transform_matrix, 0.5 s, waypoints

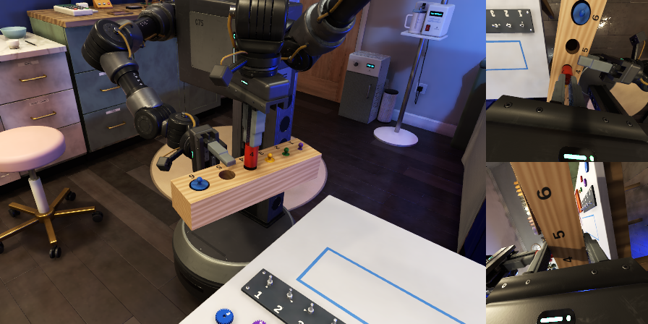R 454 359 111, 26 96 -4, -7 -3 -100, 61. L 437 400 203, -2 -4 -100, -24 -97 4, 9. Camera 876 751 482, -66 -56 -51, -66 75 3
right matrix: 0.962 -0.071 0.262 0.454 -0.264 -0.025 0.964 0.359 -0.061 -0.997 -0.043 0.111; gripper: 0.061
left matrix: 0.971 -0.237 -0.018 0.437 -0.238 -0.970 -0.042 0.400 -0.007 0.045 -0.999 0.203; gripper: 0.009

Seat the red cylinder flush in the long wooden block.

right matrix: 0.962 -0.075 0.262 0.454 -0.263 -0.010 0.965 0.359 -0.070 -0.997 -0.029 0.113; gripper: 0.050
left matrix: 0.971 -0.237 -0.017 0.436 -0.237 -0.971 -0.041 0.399 -0.007 0.044 -0.999 0.195; gripper: 0.008
